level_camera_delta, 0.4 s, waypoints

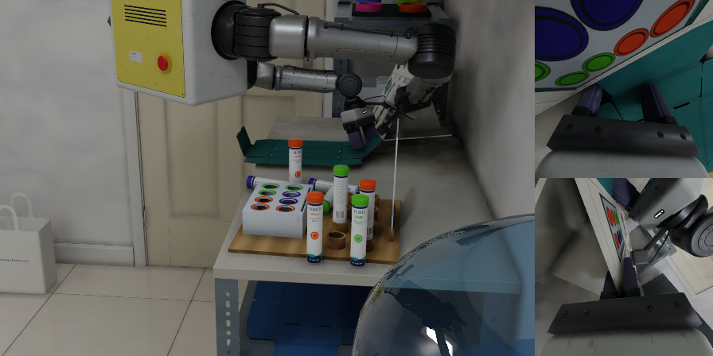R 365 516 2045, -7 36 93, -87 -48 12, 6. L 284 640 2095, 26 93 -25, -65 -2 -76, 62. Base. Camera 1528, 0 34 94, 100 0 0

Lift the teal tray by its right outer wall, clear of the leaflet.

R495500503498500504494 L501507492501503498498 B500500500
